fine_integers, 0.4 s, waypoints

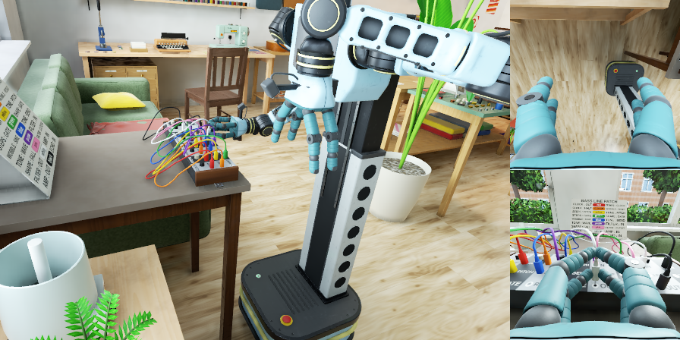R 310 -282 89, 100 0 4, 0 -100 4, 0, tips 18 -5 132, 19 7 131, -19 11 131, -19 -10 131. L 368 363 291, 0 0 -100, 0 -100 0, 112, tips 19 66 131, 19 -66 131, -19 -66 131, -19 66 131. Base. Camera 701 817 525, -42 -79 -46, -90 43 8
31036,-28246,8907,21619,422,22412,0,1843,-500,13174,1857,716,13123,-1857,1135,13091,-1857,-1003,13110,36753,36256,29063,31405,7,-25,11170,1857,6611,13104,1857,-6608,13104,-1857,-6608,13104,-1857,6615,13101,0,0,0

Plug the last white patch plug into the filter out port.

30804,-28369,8756,21692,395,22378,0,1849,1759,11805,1857,-2434,10992,-1857,-1997,11266,-1857,2102,11210,36757,36216,29078,31416,5,-15,11170,1857,6611,13104,1857,-6608,13104,-1857,-6608,13104,-1857,6615,13101,17,2,8
